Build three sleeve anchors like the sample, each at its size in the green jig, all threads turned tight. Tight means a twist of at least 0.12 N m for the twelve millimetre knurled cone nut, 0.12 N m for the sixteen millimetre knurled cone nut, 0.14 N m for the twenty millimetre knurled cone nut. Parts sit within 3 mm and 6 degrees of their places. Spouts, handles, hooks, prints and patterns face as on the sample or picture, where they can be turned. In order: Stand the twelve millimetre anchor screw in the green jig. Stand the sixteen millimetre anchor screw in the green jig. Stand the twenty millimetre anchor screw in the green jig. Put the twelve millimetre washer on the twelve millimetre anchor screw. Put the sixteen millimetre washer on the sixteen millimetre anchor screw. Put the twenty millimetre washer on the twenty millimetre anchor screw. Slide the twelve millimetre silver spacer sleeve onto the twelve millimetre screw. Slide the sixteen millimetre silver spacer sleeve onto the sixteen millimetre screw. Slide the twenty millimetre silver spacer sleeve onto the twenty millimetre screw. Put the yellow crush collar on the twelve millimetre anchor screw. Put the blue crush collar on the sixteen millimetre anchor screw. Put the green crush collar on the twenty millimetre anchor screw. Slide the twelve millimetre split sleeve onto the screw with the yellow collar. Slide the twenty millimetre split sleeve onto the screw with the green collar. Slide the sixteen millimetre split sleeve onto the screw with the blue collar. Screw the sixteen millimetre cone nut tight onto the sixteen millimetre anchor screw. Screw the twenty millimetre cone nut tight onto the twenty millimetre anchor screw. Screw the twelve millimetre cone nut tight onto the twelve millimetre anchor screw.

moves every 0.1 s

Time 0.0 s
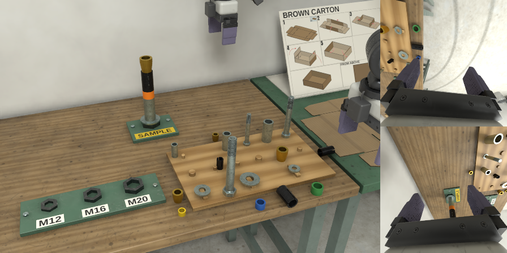C533 R522603530500600500533500406094e583558585 L582609404500600500533500406094e662564387

hold
R502500496
R507502483497498499500
R517503462494495498500
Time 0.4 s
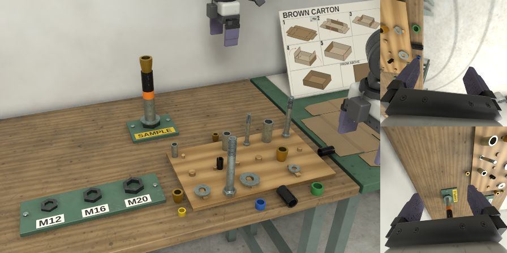C533 R524603525501600497535497406094e583558583 L582609404500600500533500406094e662564387

R529503440491493496500
R540500423488491495500
R549496414485490494500
R554490414484490494500e516520453
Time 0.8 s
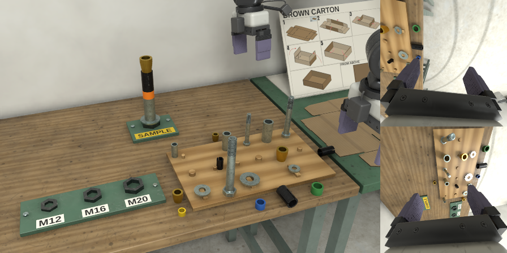C533 R543602492510597479546477414094e586565569 L582609404500600500533500406094e662564387

R553484421485491494500e517518454
R547482434487492495500e515513461
R537484452490494496500e512508471
R523489472494496497500
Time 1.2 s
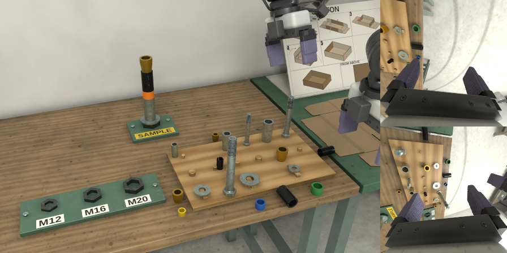C533 R562595466520591465552460425094e593571552 L582609404500600500533500406094e662564387

R509495489
R501499498
hold
hold
hold
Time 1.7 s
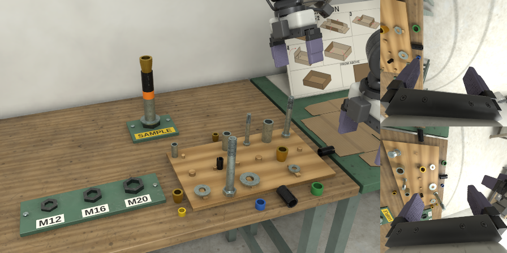C533 R563595465521591464553459426094e594571550 L582609404500600500533500406094e662564387

B504500496
B511500489
B520500480
B529500471
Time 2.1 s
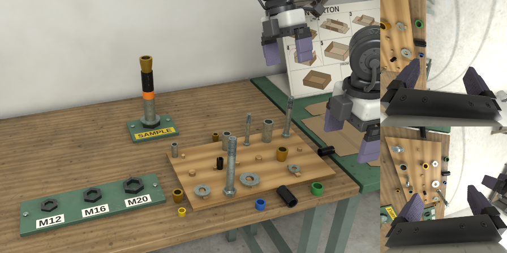C533 R556595468519591463549458424094e591571551 L573609406500600500529500404094e655564386

B538501462
B546503455
B552505449
B557507444
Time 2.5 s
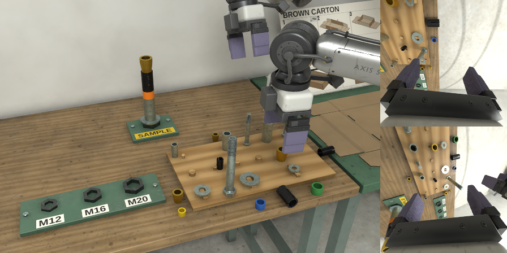C533 R533595477514591461538458417094e580571555 L541609414500600500515500401094e622564383

B562510440
B565513437
B566517435
B566521434
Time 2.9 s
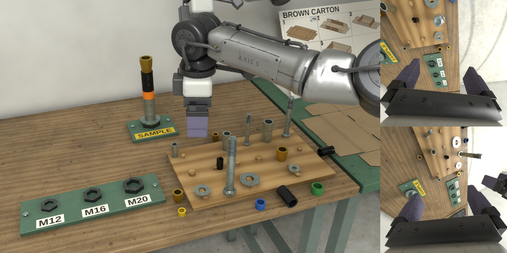C533 R503595491506591459522458412094e565571558 L499609427500600500496500400094e574564382

B565523434
B562526436
B556528439
B551528444
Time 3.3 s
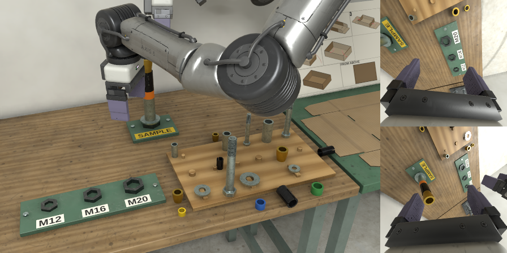C533 R479595504498591458505458409094e552571559 L463609442500600500477500403094e527564385

B545527449
B538525455
B531522462
B523518470
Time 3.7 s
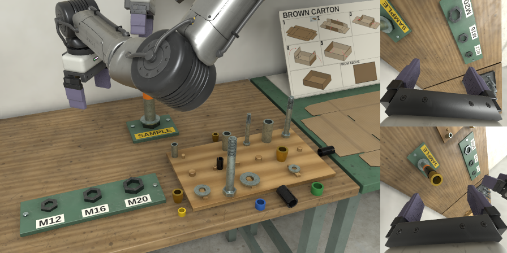C533 R466595513493591459493458409094e545571558 L442609453500600500465500406094e495564389

B516513479
B510508488
hold
hold
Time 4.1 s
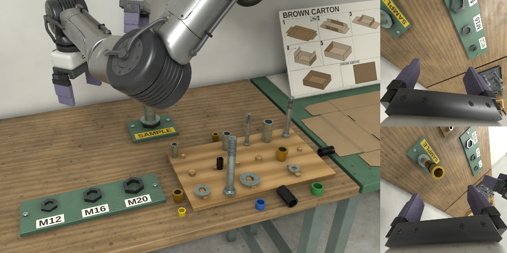C533 R463595515492591459490458410094e543571558 L437609456500600500462500408094e486564391

hold
hold
hold
hold
hold
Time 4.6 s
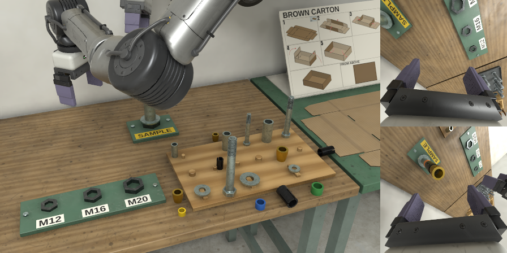C533 R463595515492591459490459410094e543571558 L437609456500600500462500408094e486564391

L505492501
L513487503500500500460
L529495507500500500460
L543507511500500500460
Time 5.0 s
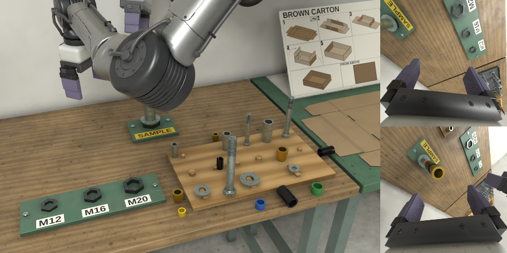C533 R463595515492591459490458410094e543571558 L443606458500600500462500408094e488565389

L551514513
L551514512500500500460
L550514512500500500460
L550514512500500499460
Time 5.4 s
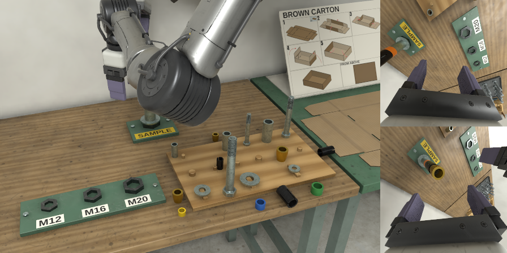C533 R463595515492591459490459410094e543571558 L465612463499600500462500408064e498571388

L550514512500500499462
L550514512
L550514512
L550514513
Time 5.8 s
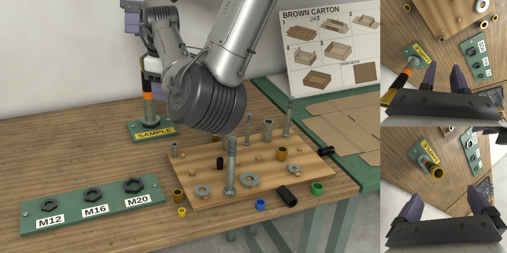C533 R463595515492591459490459410094e543571558 L487618468500600500462500408028e509577390

L550514513
L550514512
L550514512
L550514512e525509509
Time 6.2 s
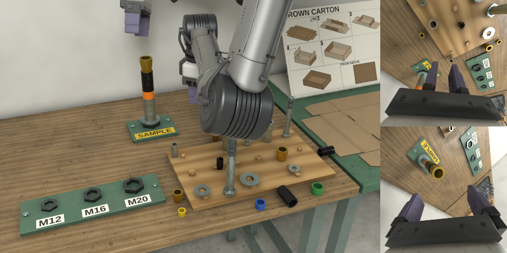C533 R463595515492591459490459410094e543571558 L506623473500600500462500408026e521582393

L550514513
L550514512
L550514512
L546515511
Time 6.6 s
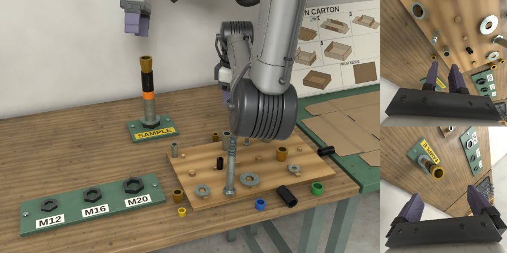C533 R463595515492591459490459410094e543571558 L530630480500600500462500408026e533585398

L532516508
L517516504
L506511501
hold
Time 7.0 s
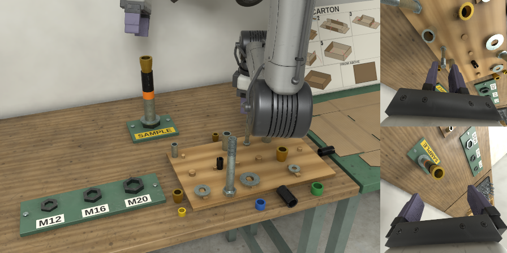C533 R463595515492591459490459410094e543571558 L540636482500600500462500408026e539586400

hold
hold
L500507500
L500515501
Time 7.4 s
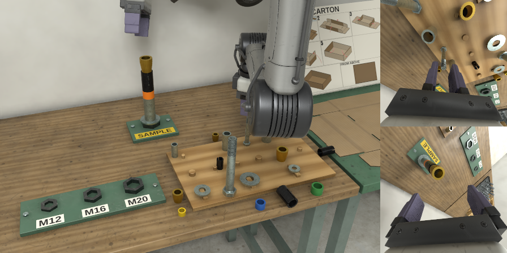C533 R463595515492591459490459410094e543572558 L540638482500600500462500408026e539586400

L501522501e498500503
L500524500
L499521500
L500516500
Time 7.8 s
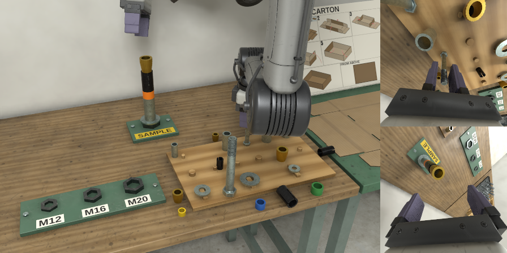C533 R463595515492591459490459410094e543571558 L540648482500600500462500408026e539587402

L500509500
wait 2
L500499500500500500481
L500500500
hold
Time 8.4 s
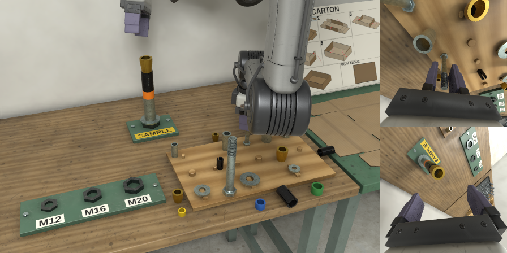C533 R463595515492591459490459410094e543571558 L540649482500600500462500408026e539587402

hold
hold
hold
hold
hold
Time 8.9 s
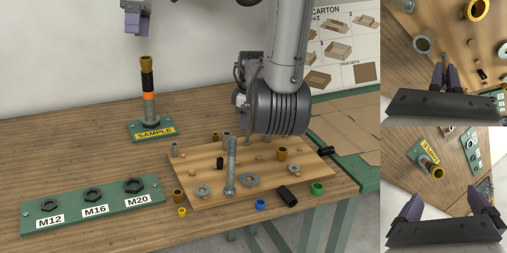C533 R463595515492591459490459410094e543571558 L540649482500600500462500408011e539587402

L500489500
L500476499
L496463498
L489456495e491498492
